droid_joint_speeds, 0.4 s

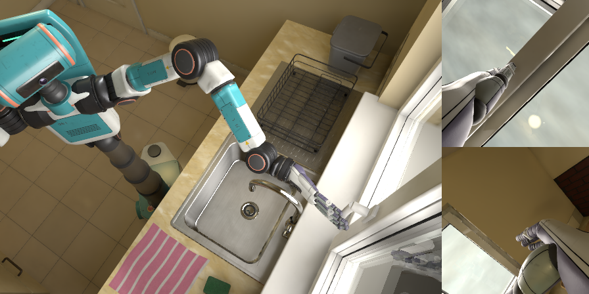R joints 98 49 -30 113 -101 74 -63, 425 -125 1765, 27 96 -10, 96 -27 -1, 93, tips 15 -10 122, 21 103 119, 4 105 123, -13 105 119, -28 101 98. L joints -26 132 -14 81 8 -39 45, 547 733 1492, 14 99 7, -99 13 8, 27, tips 56 -104 74, 24 -143 89, 10 -148 99, -13 -140 94, -40 -119 83. Torso joints 648. Camera 740 443 2295, -43 2 -90, 23 97 -9

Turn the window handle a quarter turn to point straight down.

[0.04, -0.03, -0.02, 0.04, -0.03, 0.03, 0.06, 0.00, 0.000, 0.000, 0.000, 0.000, 0.000, 0.000, 0.000, 0.000, 0.000, 0.000, 0.000, 0.000, 0.000, 0.000, 0.000, 0.00, 0.01, 0.00, 0.00, 0.02, 0.01, -0.02, 0.87, 0.000, 0.000, 0.000, 0.005, 0.005, 0.004, -0.008, -0.006, -0.003, -0.009, -0.004, -0.003, 0.000, -0.002, -0.002, 0.001]
